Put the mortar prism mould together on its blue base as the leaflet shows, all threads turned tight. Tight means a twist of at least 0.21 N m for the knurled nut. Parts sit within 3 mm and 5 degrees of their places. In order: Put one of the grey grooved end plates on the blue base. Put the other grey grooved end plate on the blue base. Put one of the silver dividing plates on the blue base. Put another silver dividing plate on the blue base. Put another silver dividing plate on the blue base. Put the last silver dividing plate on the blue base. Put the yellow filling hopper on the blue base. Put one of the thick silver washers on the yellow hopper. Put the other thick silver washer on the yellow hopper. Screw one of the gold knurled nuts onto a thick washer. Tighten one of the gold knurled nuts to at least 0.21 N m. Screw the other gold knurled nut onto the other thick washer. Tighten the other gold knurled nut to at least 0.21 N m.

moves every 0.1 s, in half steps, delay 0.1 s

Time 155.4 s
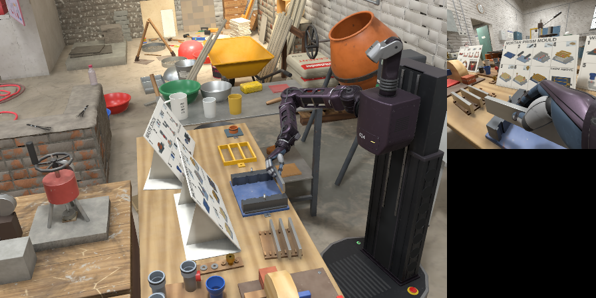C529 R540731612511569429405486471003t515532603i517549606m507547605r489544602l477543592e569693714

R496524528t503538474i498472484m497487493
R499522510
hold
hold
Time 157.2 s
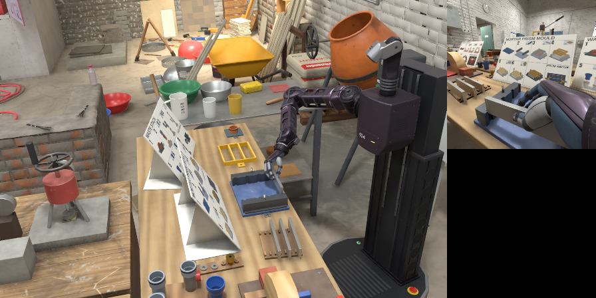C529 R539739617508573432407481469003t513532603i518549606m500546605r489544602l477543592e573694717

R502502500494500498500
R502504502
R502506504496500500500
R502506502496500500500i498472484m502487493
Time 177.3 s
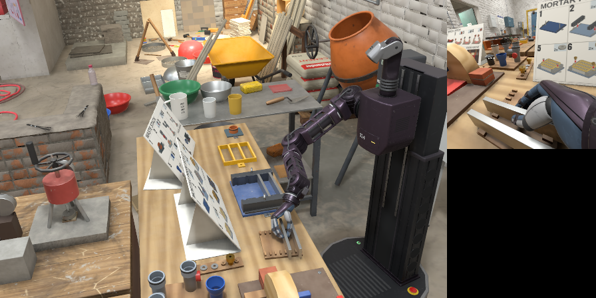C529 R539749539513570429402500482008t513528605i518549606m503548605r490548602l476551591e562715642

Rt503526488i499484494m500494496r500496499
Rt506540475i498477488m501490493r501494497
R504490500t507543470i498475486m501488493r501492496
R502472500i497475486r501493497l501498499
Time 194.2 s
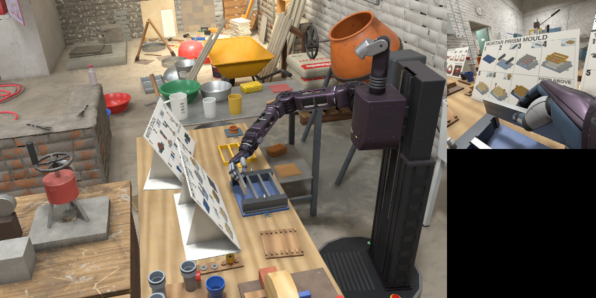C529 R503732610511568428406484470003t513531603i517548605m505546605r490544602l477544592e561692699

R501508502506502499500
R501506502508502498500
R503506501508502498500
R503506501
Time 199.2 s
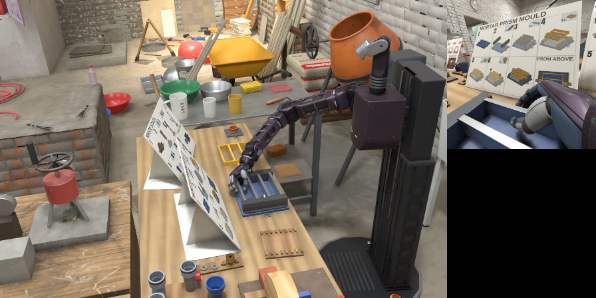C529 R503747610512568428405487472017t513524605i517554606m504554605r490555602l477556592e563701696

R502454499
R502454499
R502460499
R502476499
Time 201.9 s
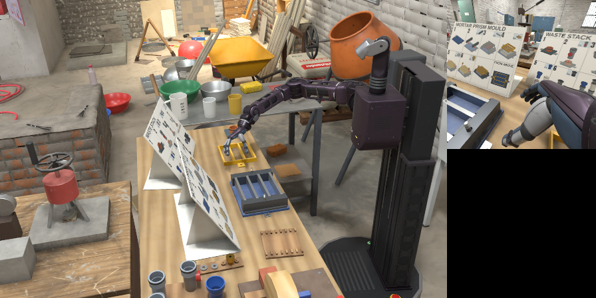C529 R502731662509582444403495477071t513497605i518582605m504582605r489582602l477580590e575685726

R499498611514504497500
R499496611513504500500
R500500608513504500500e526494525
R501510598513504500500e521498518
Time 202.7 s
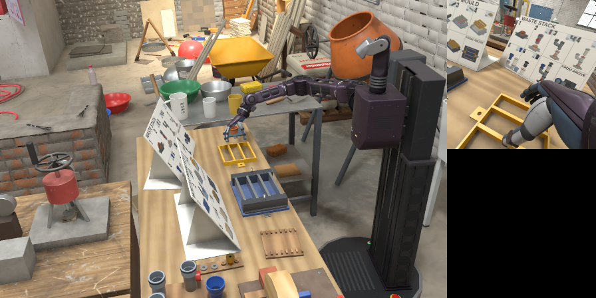C529 R501737700508590457402500481071t513497605i518582605m504582605r489582602l477580590e585686735

R500538504
R502520499
hold
hold
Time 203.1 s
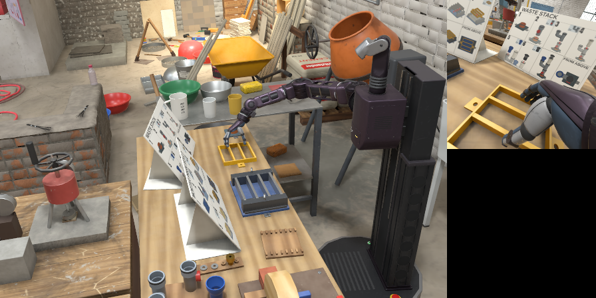C529 R501743702508591459402500481071t513497605i518582605m504582605r489582602l477580590e584689734

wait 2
R500514496
R502528495
R502538495
R503538496
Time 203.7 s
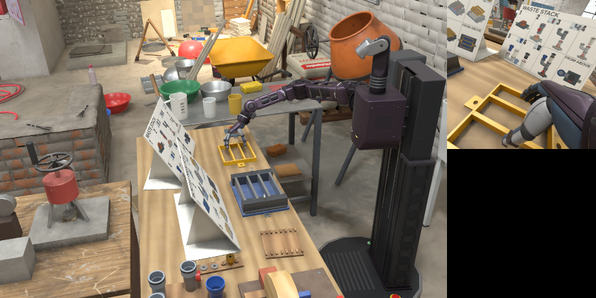C529 R501746701508591459402500481071t513497605i518582605m504582605r489582602l477580590e584691734

R501532497
R501524497
R501512497
hold
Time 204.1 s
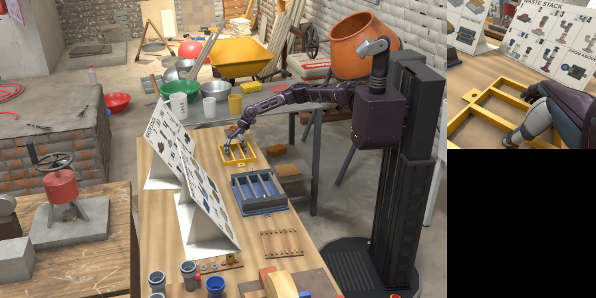C529 R501753701508591459402500481071t513497605i518582605m504582605r489582602l477580590e583695732

R502498499
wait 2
Rt500505500i500494500m500495500r500495500l500495502
hold
Rt500505500i500495500m500495500r500495500l500499501
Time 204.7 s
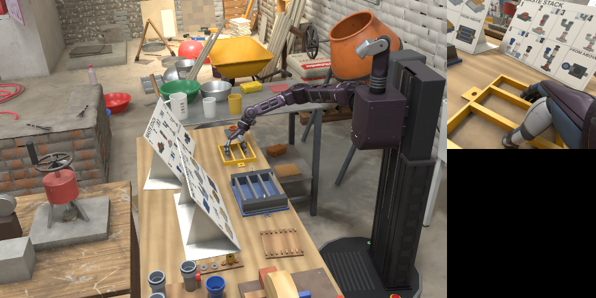C529 R501754701508591459402500481069t513499605i518580605m504581605r489581602l477579590e583695732

Rt500504500i500494500m500495500r500495500
Rt500505500i500494500m500495500r500495500
Ri500494500m500495500r500495500
Rt500499500i500500501m500495500r500495500
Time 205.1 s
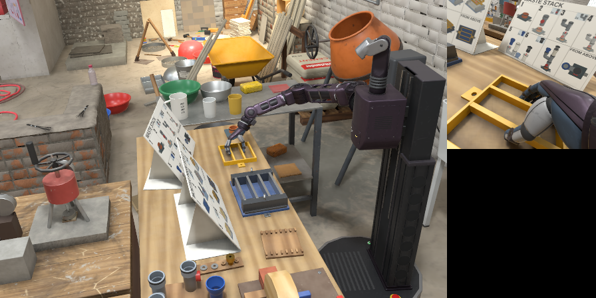C529 R501754701508591459402500481056t513504605i518573605m504574605r490574602l477578591e583695732

Rt500509500i500495500m500498500r500497500l500496501
Rt501530496i500485499m500494499r500497500
Rt504547486i499475496m500489498r500495500l500495501
R502490499t505550482i499473494m500487497r500493500l500496501
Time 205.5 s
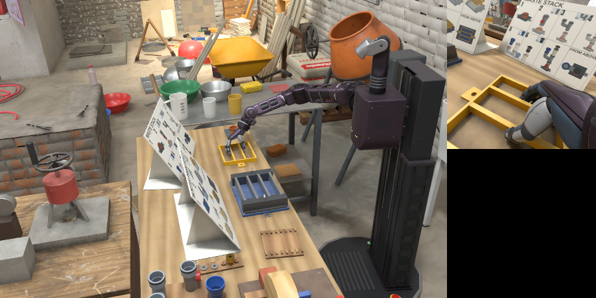C529 R501754701508591459402500481053t513506605i518571606m504572605r489572602l477574592e583695732

R501474497t505550481i499471494m500485497
R501448497i500471493
R503422496t503549481r501493499
R505404488e509452518
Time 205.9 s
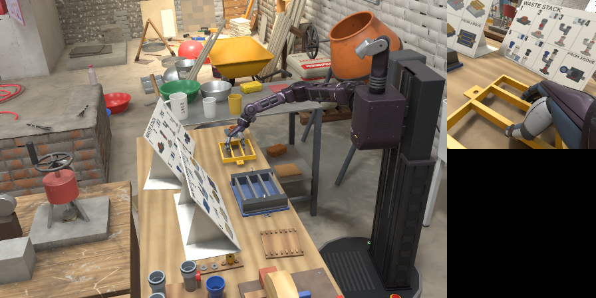C529 R501748701508591459402500481051t515508605i517572605m503572605r489571602l477572592e584693733

R508396471e508446516
R513406446e503452510
R519430420e500460504
R524458399e494470497
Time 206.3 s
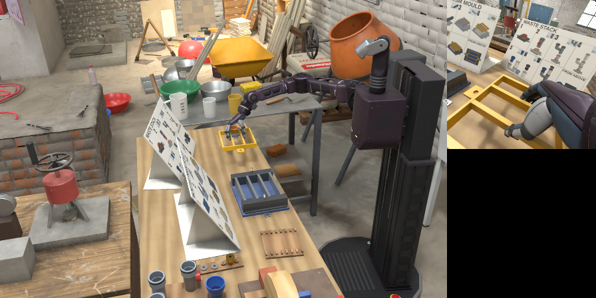C529 R502729694508591459402500481051t514508605i517572605m503572605r489571602l477572592e585683736

R528480389e482480487
R529490386t501549481e476486479
R529496386e471488474
R529496386e466490468
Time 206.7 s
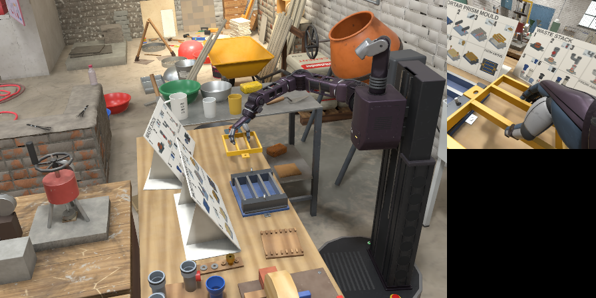C529 R508726670508591459402500481051t513508605i517572605m503572605r489571602l477572592e581678733

R529496386e463494463
R529496386497498499500e459498456
R527496387e459498451
R527496387
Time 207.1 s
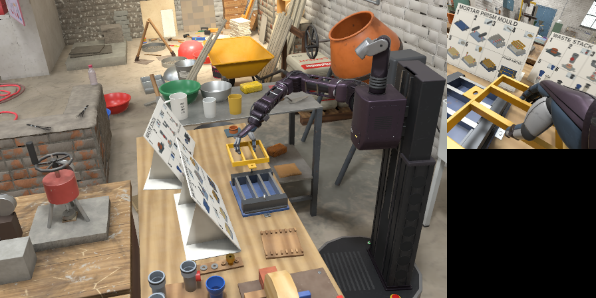C529 R513726650509591459402500480051t513508605i517572605m503572605r489571602l477572592e575677727

R527496387
R528496393
R526496399
R522500412e469504435
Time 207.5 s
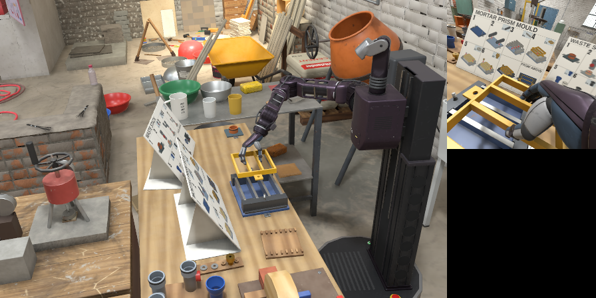C529 R518726626509590458402500480051t513508605i517572605m503572605r489572602l477572592e565679711

R519508427e476504445
R514516448
R509522470
R505520488
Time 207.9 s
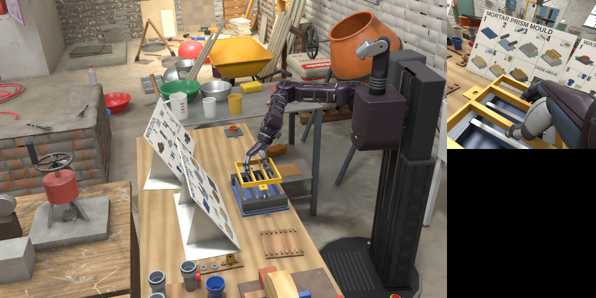C529 R521729614509590458402500480051t513508605i517572605m503572605r489572602l477572592e561681702

hold
R502500499501500502500
hold
hold
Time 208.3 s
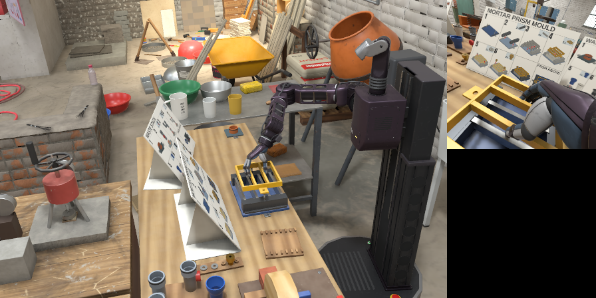C529 R521731614508591458402500480051t513508605i517572605m503572605r489572602l477572592e561682701

Rt501549481l499500500
hold
hold
R502498499
R501504497502496499500
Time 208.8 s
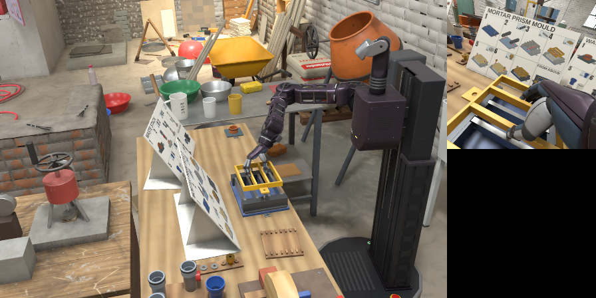C529 R521731614508591458402500480051t511507605i517571605m503572605r489572602l476573592e561682701

R501508497502494499500
R503508496502494499500
R503508496
R504506498
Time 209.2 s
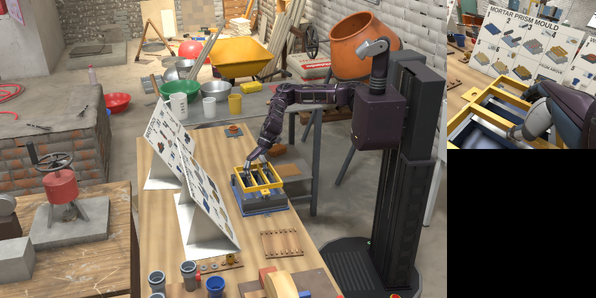C529 R521733614510591459403501477051t511507605i517571605m503572605r489572602l476574592e561683701

R504504498t505549481i500471494m501485497l500498500
R504504500
R503504501
R500508500l500497501
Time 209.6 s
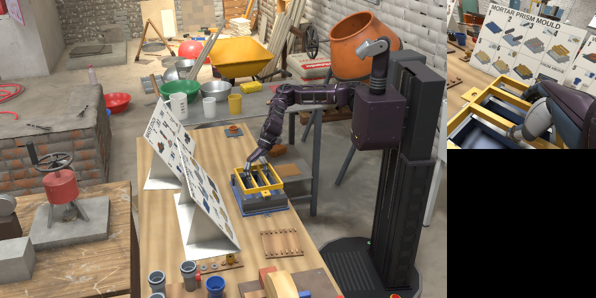C529 R521734614510591460403501477051t511507605i517571605m503572605r489572602l477573591e561683701

R499512498
R499516498
R501498497500500500500
Rt503549481l499499500
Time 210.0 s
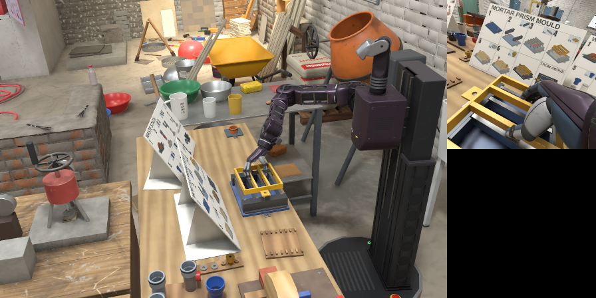C529 R521734614510591459403500477051t513507605i517571605m504572605r490572602l477572592e561684701

R501494497
hold
hold
hold
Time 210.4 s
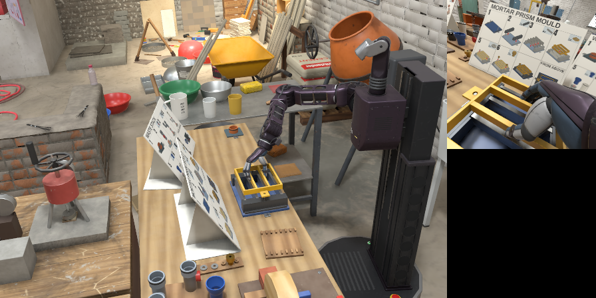C529 R521735614510591459403500477051t513507605i517571605m503572605r489572602l477572592e561684701

hold
R501500497
R501502497
R502506499
R502506499l500498500
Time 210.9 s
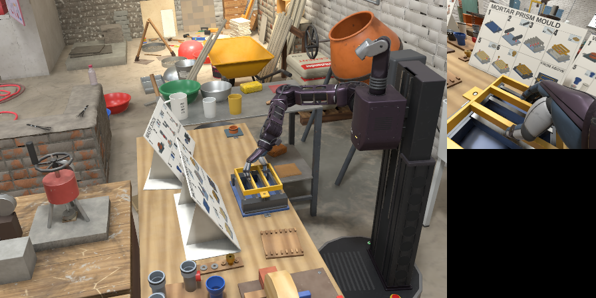C529 R521735614510591459403500477051t513507605i517571605m503572605r489571602l477572592e561684701

R502506499
R502504499
R502504499
R502506499
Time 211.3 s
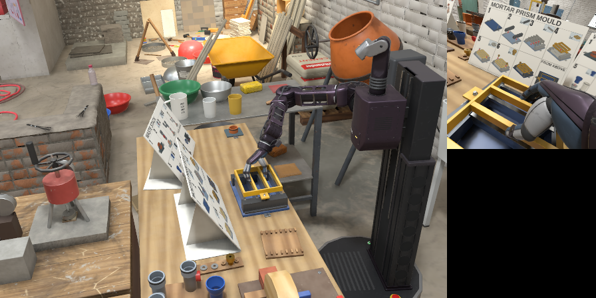C529 R521737614510591459403500477051t513507605i517571605m503572605r489571602l477571591e561686701

R504506498
R504506498l501498500
R502504499
R502504499
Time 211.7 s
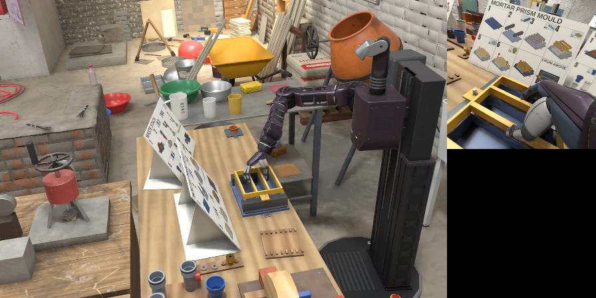C529 R521739614510591459403500477051t513507605i517571605m503572605r489571602l477571591e561687701

R502506499
R502506499
Rt502549481l499497501
hold
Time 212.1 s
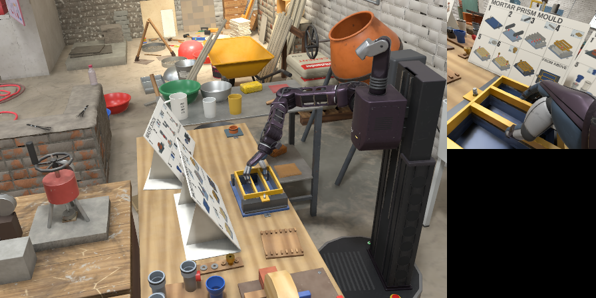C529 R521739614510591459403500477051t513507605i517571605m504571605r489571602l477571592e561687700

R502504499
R500500500
hold
R503500501l500498500
R504498500
hold
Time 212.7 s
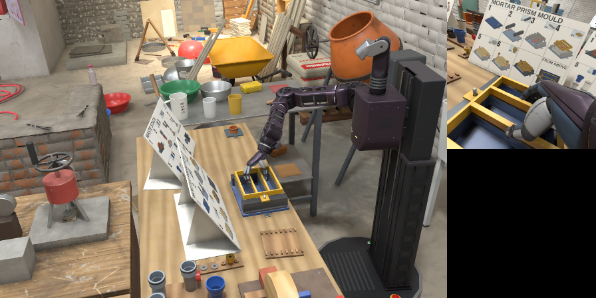C529 R521739614510591460403500477051t513507605i517571605m504572605r489571602l477571591e561687701

R502492499
R503492496
R503496496
R503502496
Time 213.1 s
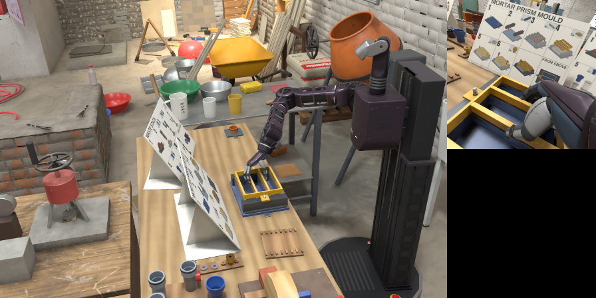C529 R521739614510591459403500477051t513507605i517571605m503572605r489571602l477571591e561687701

R502506499
R502506499
R502506499
R502506499
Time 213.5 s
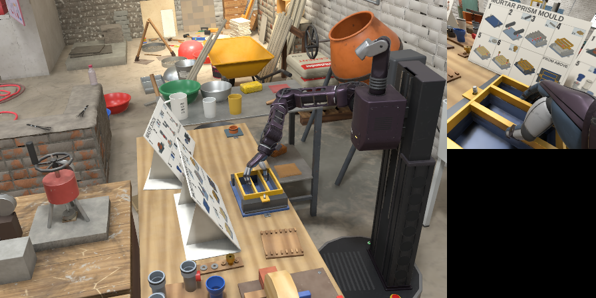C529 R521740614510591459403500477051t513507605i517571605m503572605r489571602l477571591e561688700

R502508499
R502510499
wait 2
R502508499
R502508499501500497500
R502506499
